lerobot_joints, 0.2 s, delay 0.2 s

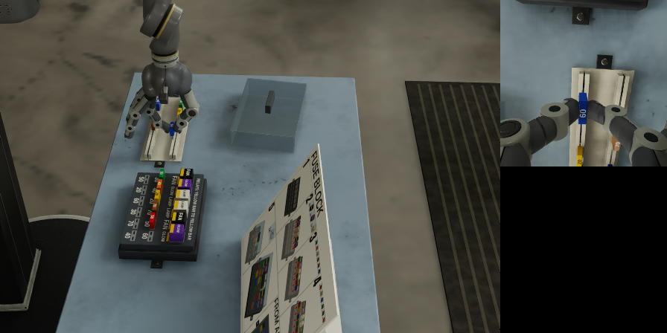R joints -12 57 -35 124 75 33 86, 441 -143 944, 0 0 -100, -100 8 0, 2, tips 0 -15 175, 30 96 175, 0 11 177, -30 102 173. Torso joints 995. Camera 574 -1607 2027, 3 77 -64, 100 -4 0
{"j1.pos": -12.3, "j2.pos": 57.3, "j3.pos": -34.6, "j4.pos": 124.0, "j5.pos": 75.0, "j6.pos": 33.3, "j7.pos": 85.7, "grip.pos": 1, "thumb_x.pos": 0.0, "thumb_y.pos": -14.8, "thumb_z.pos": 174.6, "index_x.pos": 30.3, "index_y.pos": 96.3, "index_z.pos": 175.3, "middle_x.pos": 0.0, "middle_y.pos": 10.5, "middle_z.pos": 177.4, "ring_x.pos": -30.3, "ring_y.pos": 102.0, "ring_z.pos": 172.9, "t1.pos": 995.3}

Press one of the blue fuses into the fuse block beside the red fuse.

{"j1.pos": -5.9, "j2.pos": 55.5, "j3.pos": -39.6, "j4.pos": 121.7, "j5.pos": 64.4, "j6.pos": 38.3, "j7.pos": 84.3, "grip.pos": 0, "thumb_x.pos": 0.0, "thumb_y.pos": 6.6, "thumb_z.pos": 164.0, "index_x.pos": 30.3, "index_y.pos": 94.7, "index_z.pos": 176.3, "middle_x.pos": 0.0, "middle_y.pos": -23.2, "middle_z.pos": 157.7, "ring_x.pos": -30.3, "ring_y.pos": 94.9, "ring_z.pos": 176.1, "t1.pos": 995.2}
